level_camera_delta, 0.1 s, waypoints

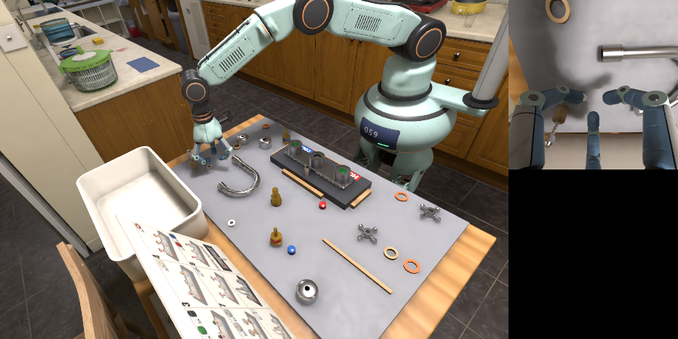R -196 555 700, 0 100 -1, 16 -1 -99, 31, tips 0 -24 133, 20 12 133, -20 12 133. Base. Camera 1472, -8 66 75, 99 12 0

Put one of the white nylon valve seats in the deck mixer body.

R485511500500499501501t500500500i501500501m500500501 B500500500
